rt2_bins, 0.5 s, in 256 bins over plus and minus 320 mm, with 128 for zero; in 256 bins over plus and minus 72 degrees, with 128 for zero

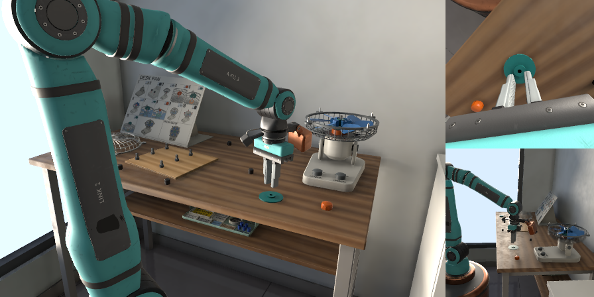R 385 -303 51, 0 0 -100, 71 70 0, 18. Base. Camera -497 -293 441, 94 14 -32, 14 -99 0

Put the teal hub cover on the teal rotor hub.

0 128 127 116 128 128 129 155 128 128 128
